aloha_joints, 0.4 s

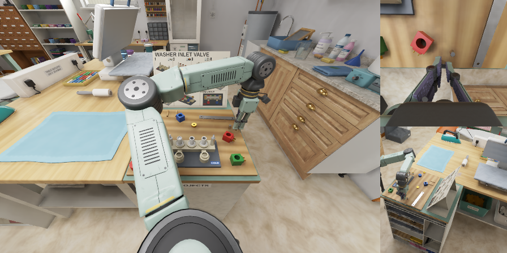R joints -28 111 79 101 67 96 14, 655 -213 59, 0 0 -100, 100 0 0, 9. Torso joints 559. Base. Head 0 43. Camera 239 0 434, 73 0 -68, 0 -100 0
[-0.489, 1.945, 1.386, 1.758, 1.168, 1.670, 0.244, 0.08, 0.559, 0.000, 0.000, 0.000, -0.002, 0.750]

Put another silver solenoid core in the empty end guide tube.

[-0.674, 1.991, 1.230, 1.867, 1.063, 1.746, 0.257, 0.06, 0.559, 0.000, 0.000, 0.000, -0.003, 0.750]
